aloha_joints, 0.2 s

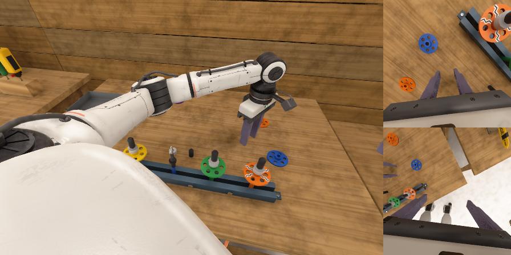R joints 117 15 -98 71 -65 98 -124, 503 -70 293, 0 0 -100, 0 -100 0, 128. L joints 70 36 -62 75 68 -99 123, 565 264 70, 3 1 -100, -100 0 -3, 44. Torso joints 338. Base. Head 49 42. Camera 125 63 514, 49 56 -67, 75 -66 0
[1.220, 0.626, -1.086, 1.313, 1.192, -1.732, 2.149, 0.34, 2.050, 0.267, -1.709, 1.239, -1.134, 1.714, -2.170, 1.00, 0.338, 0.000, 0.000, 0.000, 0.854, 0.733]

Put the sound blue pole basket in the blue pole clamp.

[1.273, 0.457, -1.116, 1.126, 1.168, -1.718, 1.998, 0.34, 2.049, 0.267, -1.708, 1.239, -1.133, 1.713, -2.170, 1.00, 0.338, 0.000, 0.000, 0.000, 0.854, 0.733]
